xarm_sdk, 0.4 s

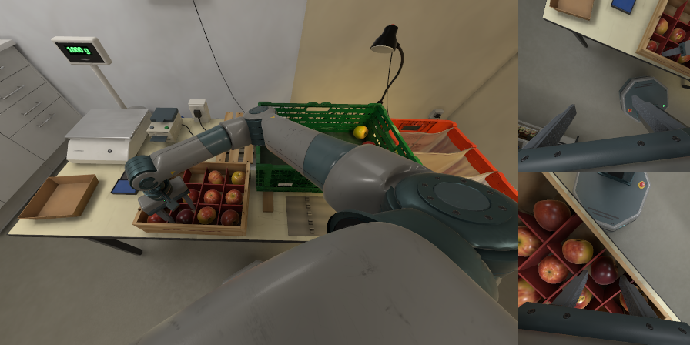R 471 97 71, 0 0 -100, -17 99 0, 72. L 354 453 348, 0 0 -100, 0 -100 0, 128. Base. Head -29 55. Camera 118 -32 681, 51 -28 -82, -48 -88 0
right.set_servo_cartesian([470.9, 96.7, 70.9, -179.9, -0.1, -170.1])
right.set_gripper_position(476)
left.set_servo_cartesian([353.7, 453.2, 348.4, -180.0, 0.1, 0.0])
left.set_gripper_position(850)
base.move(0.0, 0.0, 0.0)
head.move(-28.8, 54.5)

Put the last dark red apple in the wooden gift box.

right.set_servo_cartesian([465.9, 56.3, 154.4, -179.6, -0.4, -167.4])
right.set_gripper_position(556)
left.set_servo_cartesian([353.4, 453.4, 348.4, -180.0, 0.1, 0.0])
base.move(0.0, -0.1, 0.0)
head.move(-28.8, 54.4)
